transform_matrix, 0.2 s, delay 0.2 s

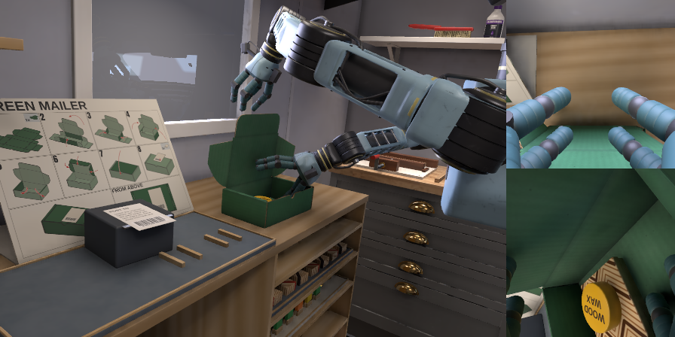R 547 -35 952, 73 44 -53, -34 -45 -83, 112, tips 19 -66 131, 19 66 131, -19 56 134, -19 -66 131. L 637 -7 1161, 50 -2 -87, -4 -100 0, 31, tips 19 24 131, 19 -23 130, -19 -23 131, -19 23 131. Base. Camera 6 844 1226, 55 -80 -22, -81 -58 8
right matrix: 0.599 -0.339 0.726 0.547 -0.781 -0.448 0.435 -0.035 0.178 -0.827 -0.533 0.952; gripper: 0.112; thumb: 0.019 -0.066 0.131; index: 0.019 0.066 0.131; middle: -0.019 0.056 0.134; ring: -0.019 -0.066 0.131
left matrix: 0.866 -0.039 0.498 0.637 -0.036 -0.999 -0.015 -0.007 0.498 -0.004 -0.867 1.161; gripper: 0.031; thumb: 0.019 0.024 0.131; index: 0.019 -0.023 0.130; middle: -0.019 -0.023 0.131; ring: -0.019 0.023 0.131
base: 0.000 0.000 0.000

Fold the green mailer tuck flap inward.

right matrix: 0.610 -0.386 0.692 0.553 -0.779 -0.451 0.435 -0.038 0.145 -0.805 -0.576 0.942; index: 0.019 0.067 0.131; middle: -0.019 0.072 0.128
left matrix: 0.866 -0.039 0.499 0.621 -0.036 -0.999 -0.017 -0.006 0.499 -0.003 -0.867 1.142; gripper: 0.036; thumb: 0.019 0.026 0.131; index: 0.019 -0.026 0.131; middle: -0.019 -0.026 0.131; ring: -0.019 0.026 0.131
